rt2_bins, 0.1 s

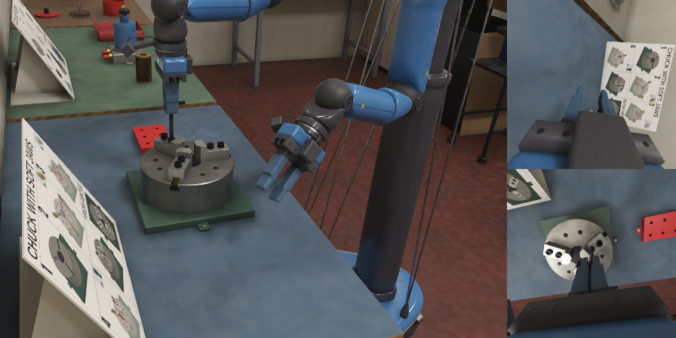R 619 146 217, 0 0 -100, 7 -100 0, 7. L 480 449 166, 66 39 -64, 70 -1 72, 30. Base. Camera 791 1251 685, -28 -83 -49, -96 29 6

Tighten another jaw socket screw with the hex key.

0 128 127 128 128 128 87 255 128 128 128 128 128 128 174 128 128 128
